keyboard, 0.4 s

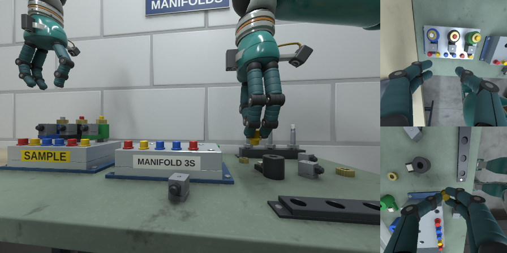R 108 3 215, 0 100 -1, -10 -1 -99, 3, tips 0 -10 144, 12 11 147, -12 10 146. L -357 -113 318, 0 100 0, 99 0 -10, 44, tips 0 32 146, 12 -30 147, -12 -30 147. Base. Head 6 0. Camera 104, 0 0 100, 100 0 0

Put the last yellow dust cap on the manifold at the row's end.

R> a59 r8 w29 x3
